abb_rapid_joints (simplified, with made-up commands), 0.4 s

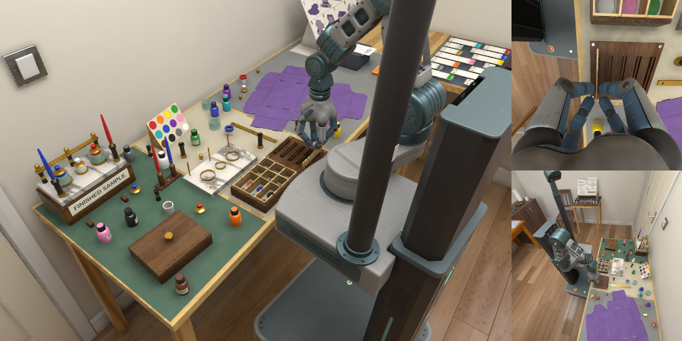R joints 104 -104 13 137 0 31 38, 284 -164 838, -1 0 -100, 79 -62 -1, 19, tips 0 -19 158, 19 0 158, 0 19 157, -19 0 158. Torso joints 569. Base. Camera -266 662 1595, 53 -53 -67, -73 -68 -3
MoveAbsJ [104.4,-103.5,12.7,137.1,-0.2,30.8,37.5], v10, fine, tool0;
g_MoveTo 18.9;
Set_thumb [0.0,-19.0,157.9];
Set_index [18.7,0.0,157.7];
Set_middle [0.0,18.9,157.2];
Set_ring [-19.4,0.0,158.0];
Set_torso [569.4];
Set_base [0.0,0.0,0.0];

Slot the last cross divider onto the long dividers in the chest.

MoveAbsJ [108.7,-106.6,17.1,134.8,0.1,28.4,37.4], v50, fine, tool0;
g_MoveTo 19.0;
Set_thumb [0.0,-19.8,158.0];
Set_index [18.6,0.0,157.8];
Set_middle [0.0,19.0,157.2];
Set_ring [-18.8,0.0,157.8];
Set_base [0.1,0.0,0.0];
